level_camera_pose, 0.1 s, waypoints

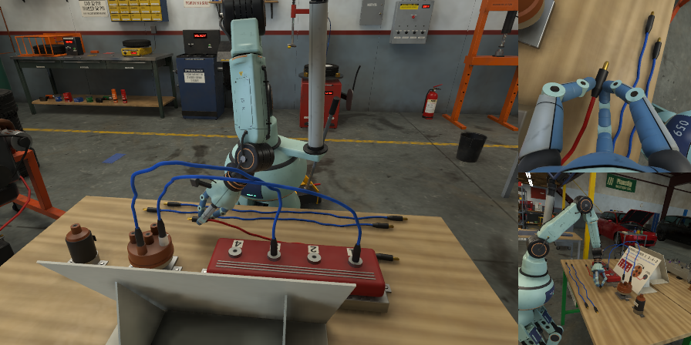R -158 498 733, -58 79 17, 26 -2 97, 7, tips 0 -24 146, 6 1 147, -4 2 147. Base. Camera 555, 0 44 90, 100 1 0
R460625433442579517526498597007t500500500i500500500m500500500 B500500500

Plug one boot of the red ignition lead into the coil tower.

R448615435452588499547526585014t500514495i479490485m519489486 B501500500
